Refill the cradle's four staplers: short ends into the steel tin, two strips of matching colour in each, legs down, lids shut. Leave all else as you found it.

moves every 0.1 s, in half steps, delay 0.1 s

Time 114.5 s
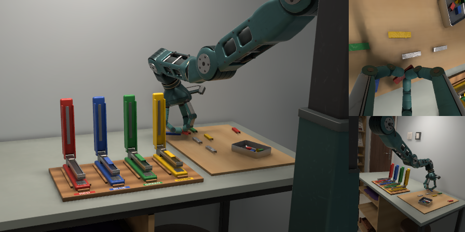C514 R510603620527593474473481406007t500485637i504503635m486508637e528539565

hold
hold
R488476497506506504500
R471450494513512509500
R446428486526524516500
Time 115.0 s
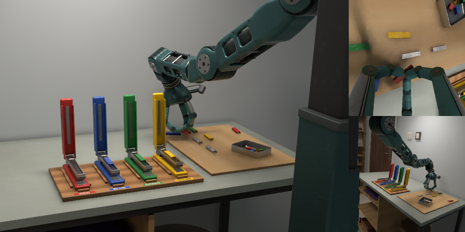C514 R509602620526593475471482406007t500485637i504503635m486508637e528540564

R429414477535534525500
R418410464539536534500
R418412455540536541500
R421416447541534547500
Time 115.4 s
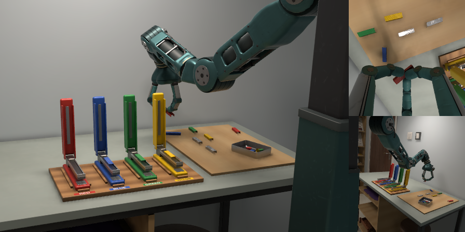C514 R495585616505600495454498411007t500485637i504503635m486508637e526547556

R425420443538530550500
R432424438535526554500
R435428434531524558500
R439434430524522564500
